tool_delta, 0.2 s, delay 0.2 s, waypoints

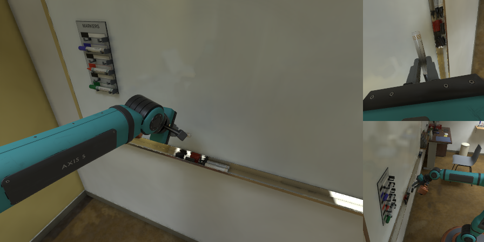R -25 373 547, 32 68 66, -27 73 -62, 15. Camera 1432, 0 52 86, 100 -1 0

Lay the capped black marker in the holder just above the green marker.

R393472468499499500485
